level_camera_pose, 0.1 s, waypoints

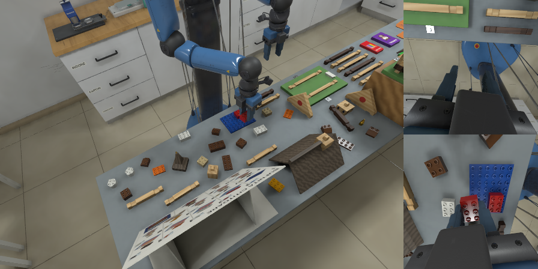R 110 676 588, 1 100 0, -62 1 79, 30. L 253 599 864, 0 100 0, -92 0 -39, 50. Base. Camera 750, -9 80 59, 99 11 0
R527669397501600500438501579030 L563650466500600500408500461050 B500500500

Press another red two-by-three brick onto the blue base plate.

R522669400500600500445499583000
